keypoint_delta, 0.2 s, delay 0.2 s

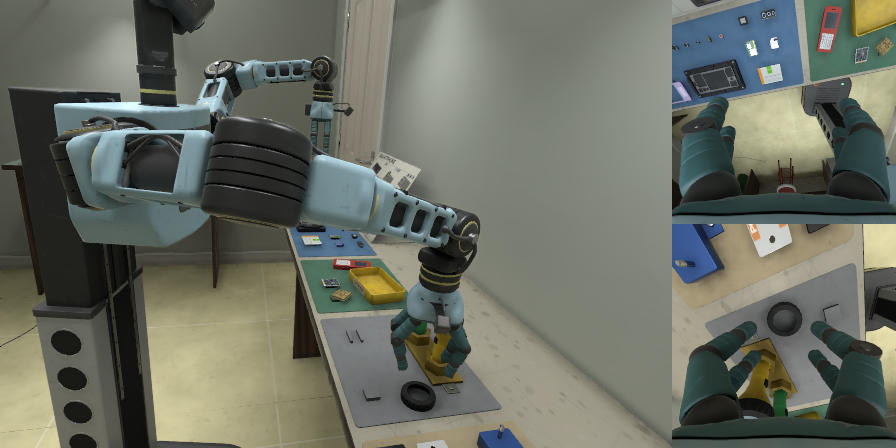R 172 387 523, 0 100 1, -99 0 13, 55, tips 19 -36 131, 19 36 131, -19 37 132, -19 -36 131. L -38 144 1167, 0 100 0, 2 0 -100, 112, tips 19 66 131, 19 -66 131, -19 -66 131, -19 66 131. Base. Camera 467, 2 31 95, 100 -7 0

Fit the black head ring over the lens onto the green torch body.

R498533497506500500497501501t500500500i500500500m500500500r500500500 L500500500499500500499500500 B500500500
